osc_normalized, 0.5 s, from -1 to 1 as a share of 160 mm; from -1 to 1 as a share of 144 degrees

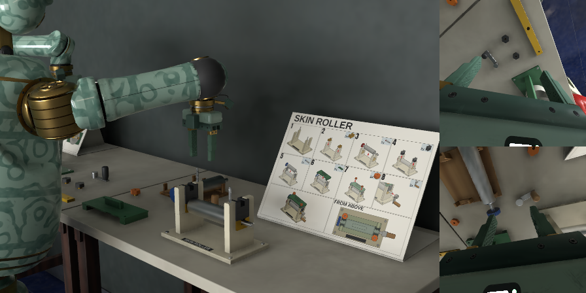R 554 -154 158, -2 0 -100, 0 -100 0, 62. L 400 298 233, 0 -1 -100, -71 70 -1, 110. Base. Camera -495 -1299 547, 68 70 -23, 71 -70 -1

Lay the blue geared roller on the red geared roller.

[0.335, 0.386, -0.349, 0.000, 0.000, 0.000, -0.13, 0.000, 0.000, 0.000, 0.000, 0.000, 0.000, -1.00, 0.000, 0.000, 0.000]
